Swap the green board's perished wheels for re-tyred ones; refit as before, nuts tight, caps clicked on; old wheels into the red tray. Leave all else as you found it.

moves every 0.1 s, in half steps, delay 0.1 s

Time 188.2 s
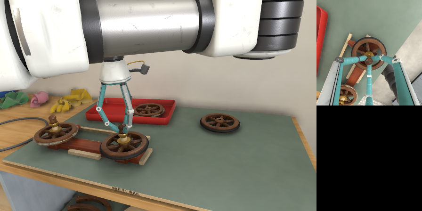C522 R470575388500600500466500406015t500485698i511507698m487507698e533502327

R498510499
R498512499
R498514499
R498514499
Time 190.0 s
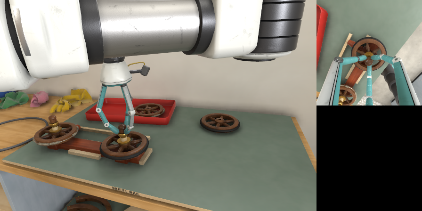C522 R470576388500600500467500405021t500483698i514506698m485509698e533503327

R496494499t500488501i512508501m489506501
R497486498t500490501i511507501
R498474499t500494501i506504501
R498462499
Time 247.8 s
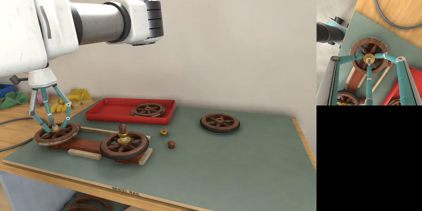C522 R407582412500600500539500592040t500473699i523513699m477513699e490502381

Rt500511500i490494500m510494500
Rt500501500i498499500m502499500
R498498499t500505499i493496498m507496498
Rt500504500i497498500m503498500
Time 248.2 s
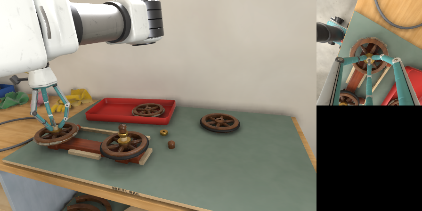C522 R407582412500600500539500592021t500482699i514508699m485509699e490502381

Rt500503499i496497499m504498499
Rt500505498i492495497m507496497
Rt500507497i489494495m510494496
hold
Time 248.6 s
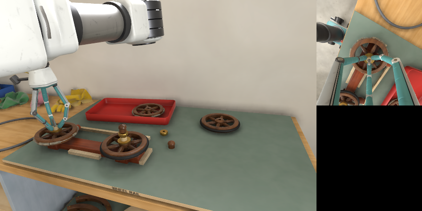C522 R407582412500600500539500592015t500485699i512506699m488507699e490502381

R497488498
R498466499
R498444499
R498430499
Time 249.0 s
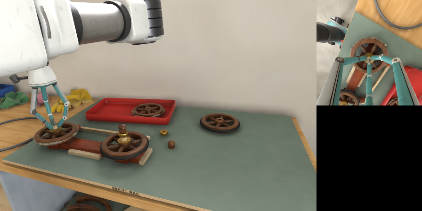C522 R407580412500600500539500592014t500486698i511506698m488507698e490501381

R510430493
R534436485
R564450471
R593462459e585480436
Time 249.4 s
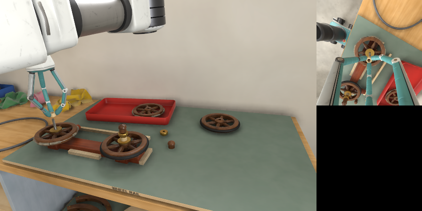C522 R409568411500600500539500592014t500486698i511506698m488506698e492494379

R610474452e597488420
R619482451e598492409
R620488450
R618494448
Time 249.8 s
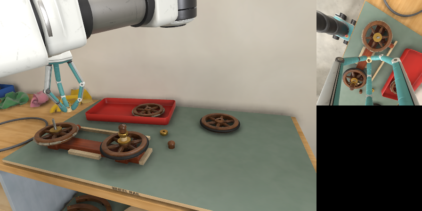C522 R429562404499600501539500592014t500486698i511506698m488506698e509491365

R617498450i490496497m510495496
R617502450
R617508450
R617514450e557512373
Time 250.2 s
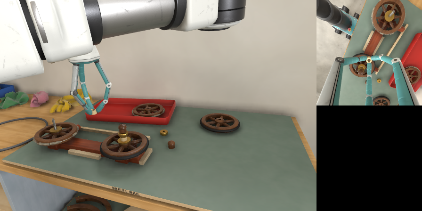C522 R451562395499600501539500592014t500486698i511506699m489507698e525493345

R616520452
R616526452
R613534452
R610542452
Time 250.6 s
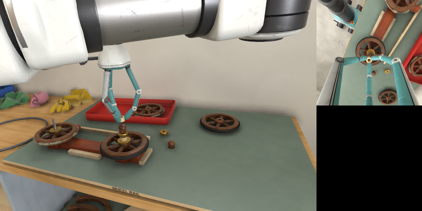C522 R473566386499600501539500592014t500486698i511506699m489507698e535496321

R605554456
R598568459
R585582463
R570594470
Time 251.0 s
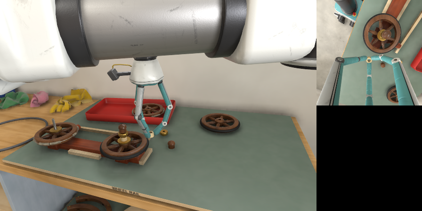C522 R493576378499600500539500592014t500486698i511506699m489507698e538501301

R548594479
R527582488
R509560494
R500534497
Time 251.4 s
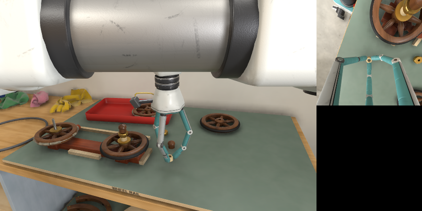C522 R504593373499600500539500592014t500486698i511506699m489507698e538505293

R498514499
hold
hold
hold
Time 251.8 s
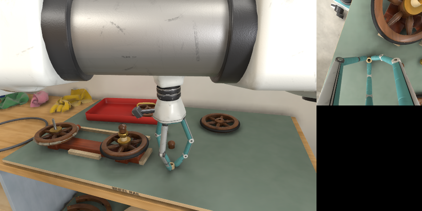C522 R505597373500600500539500592014t500486698i511506699m489507698e538506293

R496498499500502500500t500503499i495498498m505498498
R496498499500504500500t500499500i500500501m501500500
R496498499500504500500i501500500m499500500
R498496499t500498500i501501500m499501500
R498486499t500498500i502501499m498501500
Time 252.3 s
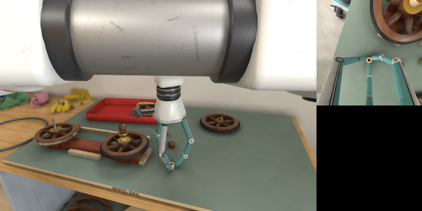C522 R504597373499600500541500591016t500484698i512507699m488507698e538506293

R497468500t500497500i502502500m498501500
R489438502t500491500i509505500m492505500
R478412506t500486501i513508501m487507501e502476501
R459398515i512507501m488507501
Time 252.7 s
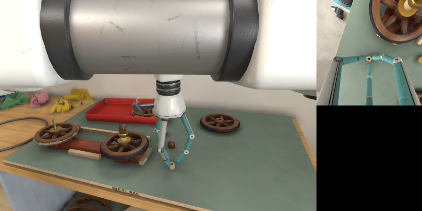C522 R504592373499600500541500591025t500480698i516509699m484509698e538505292

R438398523
R419410532t500498500
R404426535
R395442541
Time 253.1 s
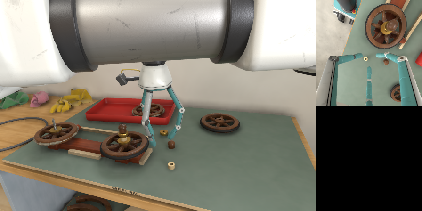C522 R495575377500600500541500591050t500468699i527516700m473516699e538500300

R388454544e484480608
R384464546e478476610
R382472544
R379480545
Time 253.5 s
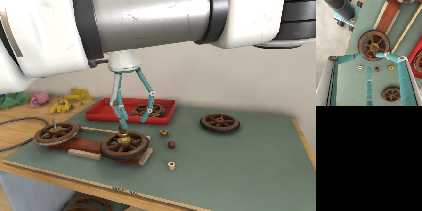C522 R475566385500600500541500591051t500468699i528516700m472516699e535496321

R381488543
R381492546
R381496546e437490608
R379500545
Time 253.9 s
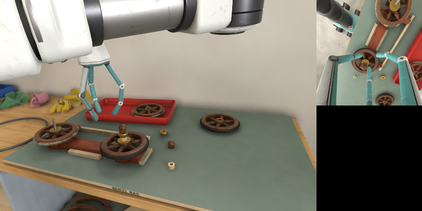C522 R454563394500600500541500591051t500468699i528516700m472516699e526494344

R379504545
R381510546
R382514544
R385518544
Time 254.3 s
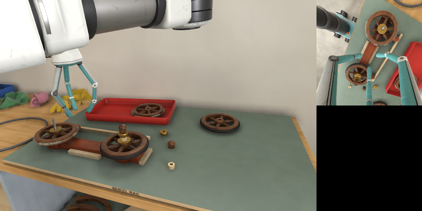C522 R432564402500600499541500591051t500468699i528516700m472516699e511493364

R390524540e416510569
R407528535e427512555
R429532525e444512538
R458538513e470520520
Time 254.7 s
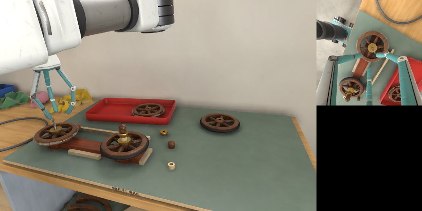C522 R412569410500600499541501591051t500468699i528516700m472516699e494495378

R482548504
R496554499
R498552499
R498546499
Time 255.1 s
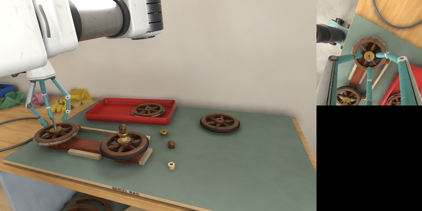C522 R407577412500600500541500591051t500468699i528516700m472516699e490499381

R497536498
R497522498
hold
hold
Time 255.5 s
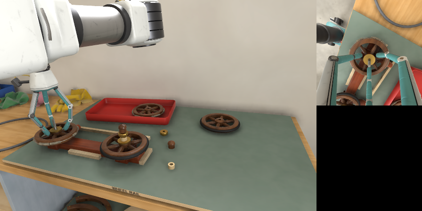C522 R407585412499600500541500591051t500468699i528516700m472516699e490503381

hold
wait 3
Rt500505500i495497500m505497500
R497498500t500511500i490494500m510494500
Rt500503500i496497499m504498499
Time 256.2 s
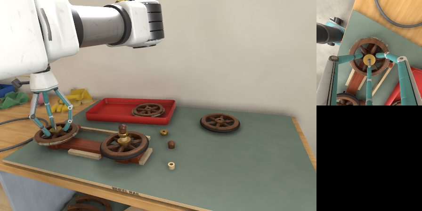C522 R407585412499600500541500591045t500471699i525514700m475514699e490503381

Rt500507498i490494497m509495497
Rt500507498i490494497m509495497
Rt500508498
R498490499i490495497m509495498
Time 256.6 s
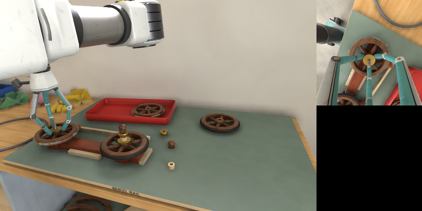C522 R407585412499600500541500591034t500476699i520511699m480512698e490503381

R498478499
R498462499
R498450499i489495497
R498444499t500507498m510494497
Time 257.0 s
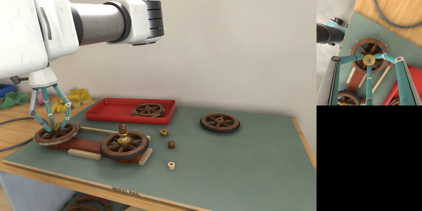C522 R407581412500600500541500591034t500476699i520511699m480512699e490502381

R497444498
R513450500
R538462503
R572480504
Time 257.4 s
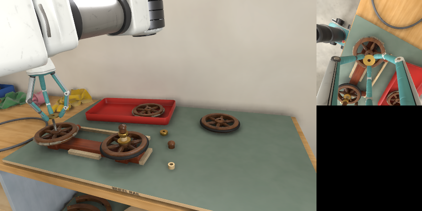C522 R408571412499600500541500591033t500476698i520511699m480512699e491497380

R600496507t500504500i492497498m507496498
R617508507
R623514509
R623518509t500505499i493497498
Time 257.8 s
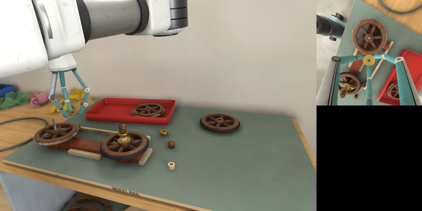C522 R427571414499600500541500591034t500475699i520511699m480511699e503496372

R623520509
R621522508e564508428
R621522508e553506432
R620522510
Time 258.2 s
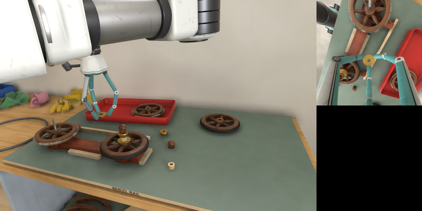C522 R450575416499600500541500591034t500475699i520511699m480511699e516499359

R620524510
R621528508
R621528508
R621528508
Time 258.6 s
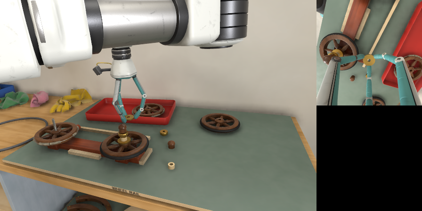C522 R473580418499600500541501591034t500475699i520511699m480511699e524501347

R620530510
R613530509
R601530508
R579526504
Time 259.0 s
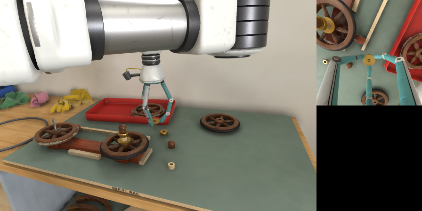C522 R495586420499600500541501591034t500475699i520511699m480511699e529504338

R553524502
R529516502
hold
hold
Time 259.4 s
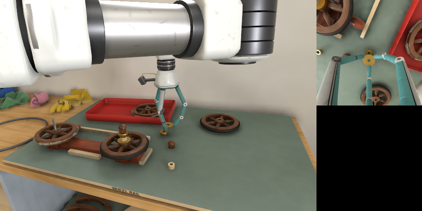C522 R505590421499600500541500591034t500475699i520511699m480511699e530506336

R497496498501500498500
hold
hold
hold
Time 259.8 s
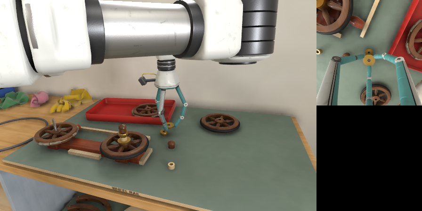C522 R505590420500600500541500591034t500475699i520511699m480511699e530506335

hold
R480508497
R464516495
R465524497
R481524498e498506506
R494516498
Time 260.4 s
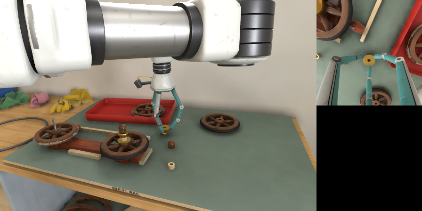C522 R501593420500600500541500591034t500475699i520511699m480511699e529507336

R498506499
hold
hold
R497498498500502500500t500502499i496499499m504498499
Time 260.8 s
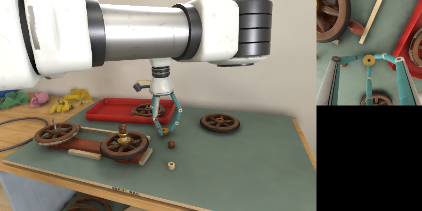C522 R500596420500600500541500591034t500476699i520511699m480511699e529507337

R498498499500504500500t500499500i499500500m500500501
R498498499500504500500i501500500m499500500
R498494499t500498500i501501500m499501500
R497476498t500498500i502501500m498501499
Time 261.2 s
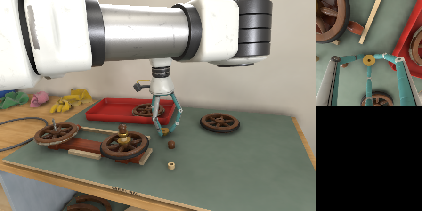C522 R501596420500600500543500590037t500474699i521512699m479512699e529507337

R497454498t500497500i502502500m498501500
R496432499t500492500i508505500m493504500
R493420500t500487500i512507500m488507500
R480410497500496500500t500484500i515509500m485509500
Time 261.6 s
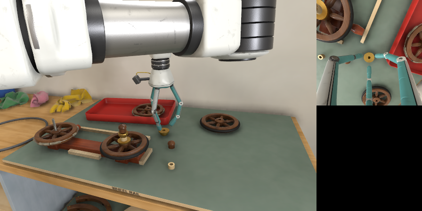C522 R500587420500600500543500590049t500468699i526515699m474515699e530505336

R458406496500490500500t500483500i516509500m484509500
R426414492500486500500t500483500i516509500m484509500
R399430492498484499500t500483500i516509500m484509500
R380450490498484499500t500483500i515509500m485509500e478476543
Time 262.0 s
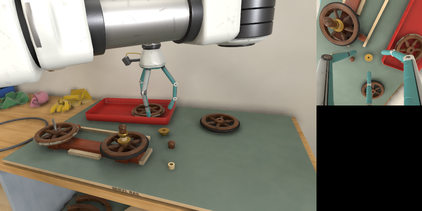C522 R492571419499600501537499593095t500445699i546527699m453527699e529499337

R371464489498484499500t500483500i515509500m485509500e474480548
R368476489499484502500t500483500i515508500m485509500e469488554
R367484488499484502500t500484500i515508500m485509500e465490557
R367492488499484502500t500484500i515508500m485509500
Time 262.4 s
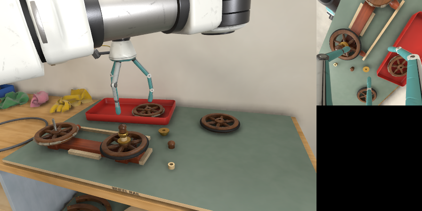C522 R466566417500600500526500597147t500419699i569540700m431540699e522494349

R367492488500484500500t500484500i515509500m486508500
R368502486500484500500
R368504489500484500500
R368508489500484503500
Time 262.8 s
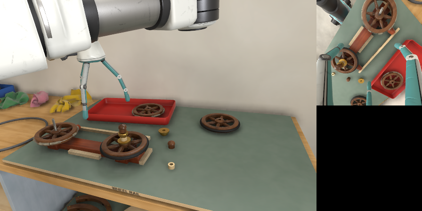C522 R445565415500600500517500599175t500404699i584548700m417548699e515493359

R367510488500484503500
R368514486502484501500
R374516488500484500500
R391522489500486500500e429508552
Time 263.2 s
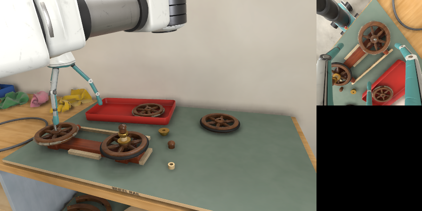C522 R421568413500600500507500600175t500403699i584548700m417548699e502494372

R416526492500490500500e444512538
R449536495e470516520
R478544496
R496548499
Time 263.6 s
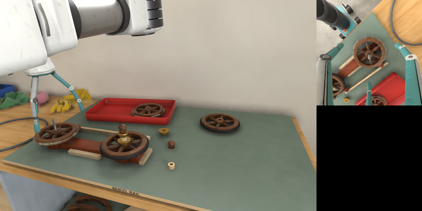C522 R407573412500600500502500600175t500403699i584548700m417548699e490496381

R500550497500498503500
R498550499
R498548499
R497542498
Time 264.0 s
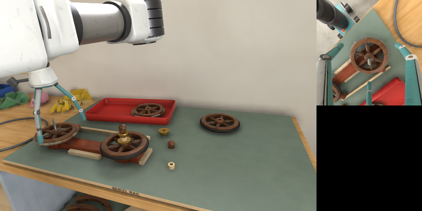C522 R407583412499600500501500600175t500403699i584548700m417548699e490501381

R497532498
R497518498
hold
R497500500
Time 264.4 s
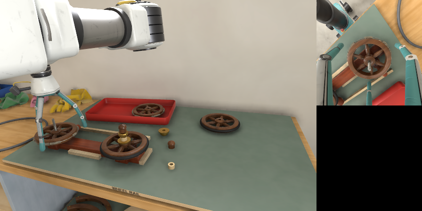C522 R407588412499600500501500600175t500403699i584548700m417548699e490505381

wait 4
Rt500506500i495497500m505497500
Rt500511500i490494500m510494500
Rt500512500i491495500m510494500
Rt500512500i491495500m510494500
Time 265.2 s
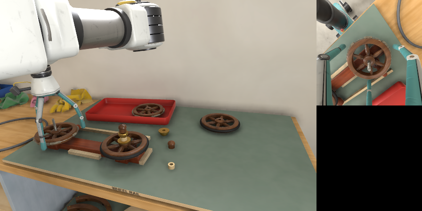C522 R407588412499600500501500600161t500412700i576544700m425543700e490505381

Rt500512500i491495500m510494500
Rt500505500i491495500m504498500
Ri499499501m503498501
Rt500510502i490494503m513492503
Rt500518502i480488503m524486503
Rt500521502i476486502m526485502
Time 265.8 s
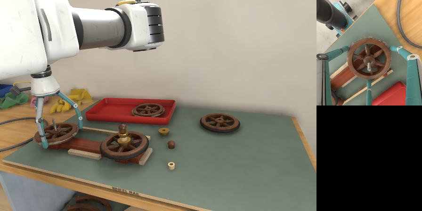C522 R407588412499600500501500600144t500422700i568539701m433539700e490505381

R497488500
R497468500m525485502
R497446500t500519502
R497430498m525484502
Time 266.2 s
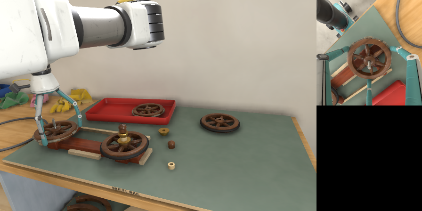C522 R407585412499600500501500600142t500423700i568539701m433539700e490504381

R497422498
R498418499
R504432511498504499500
R518452533498512499500
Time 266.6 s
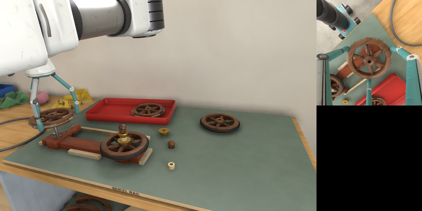C522 R407571412499600500501500600142t500423700i568539701m433539700e490497380

R533478562500522497500
R547496587501528498500
R556508602500532500500
R560516607500534500500
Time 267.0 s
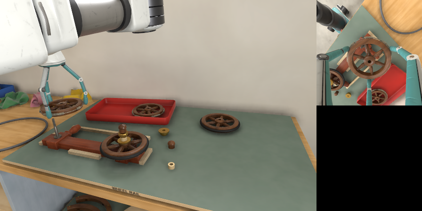C522 R414568425500600500515500599142t500423700i567539701m433539700e491495380

R562522608501534498500
R559524609501534498500
R557528607501534498500
R560530607501534498500
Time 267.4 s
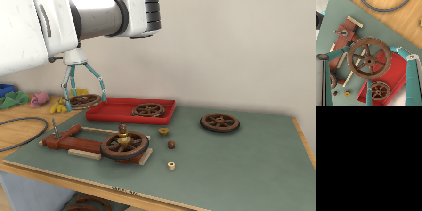C522 R425572445499600499536501593142t500423700i567539701m433539700e488497382

R560532607502534497500
R558532606504534498500
R553534599504532498500
R547534590503530500500
